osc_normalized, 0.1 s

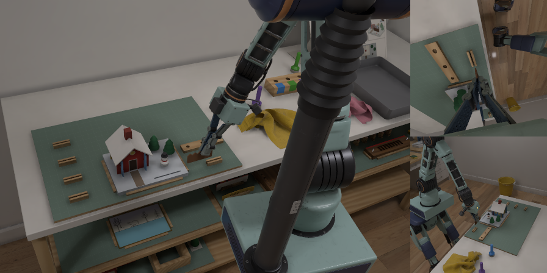R 354 127 86, -6 37 -93, -98 -17 0, 2. Base. Camera -451 427 884, 71 -26 -66, -27 -96 8

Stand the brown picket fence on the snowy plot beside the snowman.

[-0.032, 0.124, 0.003, 0.000, 0.000, 0.000, 1.00, 0.000, 0.000, 0.000]
